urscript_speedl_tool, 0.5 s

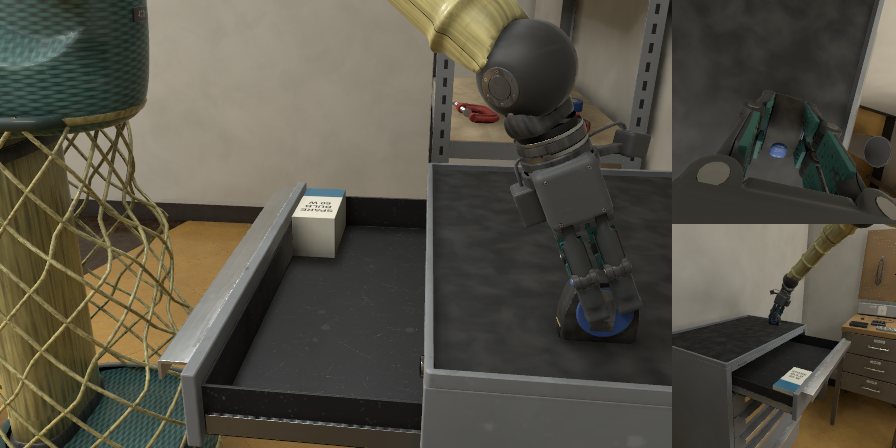R 262 295 573, 41 91 -6, -13 0 -99, 32. Camera 1308, 0 37 93, 100 0 0

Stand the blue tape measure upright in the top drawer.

speedl(in_tool([-0.024, 0.002, -0.090, -0.08, 0.00, 0.18]), a=5)
rq_move(255)
